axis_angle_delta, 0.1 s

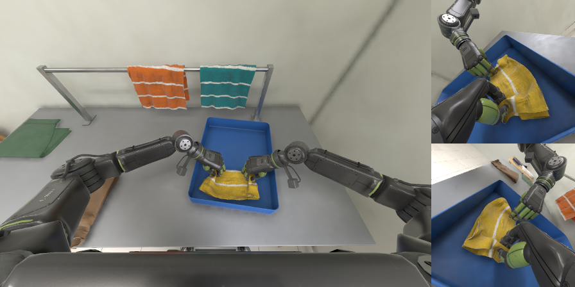R 365 -153 24, -2 4 -100, 13 99 4, 0, tips 17 44 122, 20 60 126, 4 57 125, -12 53 122, -28 54 109. L 387 6 23, 0 -4 -100, 13 99 -4, 0, tips 17 -46 121, 20 -61 126, 4 -59 125, -12 -54 122, -28 -55 109. Base. Head 0 52. Camera 97 -1 612, 61 0 -79, 0 -100 0

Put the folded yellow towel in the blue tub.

right position: 0.0 -0.2 0.0; thumb: -0.1 -0.2 0.0; index: 0.1 -0.5 -0.2; middle: 0.0 -0.1 -0.1; ring: 0.0 0.5 0.0; little: 0.0 0.6 0.0
left position: 0.1 0.3 -0.1; thumb: 0.0 0.4 0.1; index: 0.1 0.5 -0.2; middle: 0.0 0.0 0.0; ring: 0.0 -0.5 0.0; little: 0.0 -0.4 0.0
base: 0.0 0.0 0.0
